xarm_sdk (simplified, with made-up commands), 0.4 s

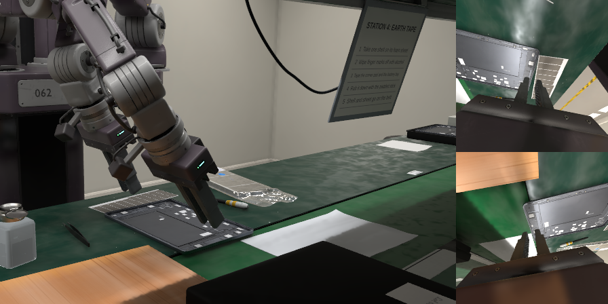R 563 -31 54, 0 56 -83, -100 1 0, 17. L 321 -22 53, 0 44 -90, -100 1 0, 17. Camera 1165 -596 332, -69 69 -20, 70 71 3
right.set_servo_cartesian([562.6, -31.2, 53.9, 179.8, 34.2, -90.4])
right.set_gripper_position(131)
left.set_servo_cartesian([321.1, -22.2, 53.0, -179.9, 26.0, -90.5])
left.set_gripper_position(131)

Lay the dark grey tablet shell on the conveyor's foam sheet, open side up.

right.set_servo_cartesian([563.0, -32.1, 24.3, 179.9, 34.9, -90.4])
left.set_servo_cartesian([321.2, -22.2, 23.8, -179.9, 26.7, -90.0])
